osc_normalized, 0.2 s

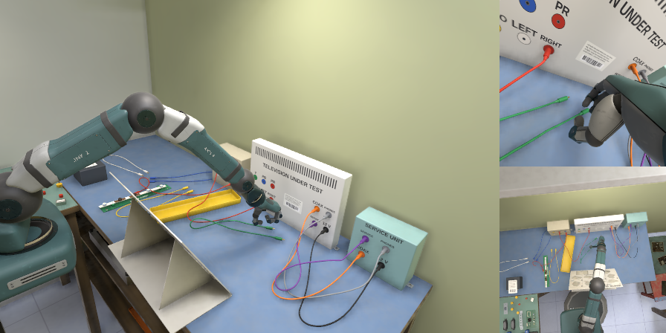R 712 -181 53, 1 11 -99, 90 -43 -4, 12, tips 18 28 106, 18 66 108, 6 43 74. Base. Camera 13 -795 720, 63 64 -43, 73 -68 5

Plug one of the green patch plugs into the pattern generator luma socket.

[0.021, -0.048, -0.008, -0.136, -0.008, 0.171, 0.76, 0.000, 0.000, 0.000, 0.000, 0.000, 0.000, 0.000, 0.000, 0.000, 0.000, 0.000, 0.000]
